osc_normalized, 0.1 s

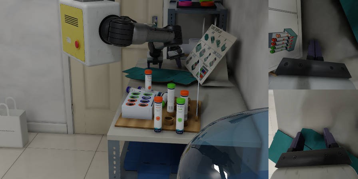R 542 240 885, 27 46 -84, 87 -50 0, 60. L 683 165 878, 12 -31 -94, -82 50 -27, 0. Base. Camera -741 -1607 1528, 49 80 -34, 85 -52 0

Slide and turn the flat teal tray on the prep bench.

[0.000, 0.000, 0.000, 0.000, 0.000, 0.000, -0.27, 0.000, 0.000, 0.000, 0.000, 0.000, 0.000, 0.89, 0.000, 0.000, 0.000]
